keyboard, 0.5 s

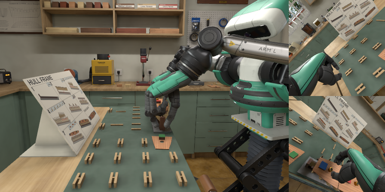R 73 194 915, 0 100 -1, -100 0 1, 29, tips 15 25 125, 23 69 126, 6 69 126, -10 40 66, -21 39 59. L 43 162 475, 0 100 0, 99 0 -13, 4, tips 15 -33 124, 16 -60 125, 7 -44 74, -10 -40 66, -21 -39 59. Base. Camera 335, 0 19 98, 100 -1 0

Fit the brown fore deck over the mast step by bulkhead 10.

R> f35 s106 i1 e3 z2 L> s3
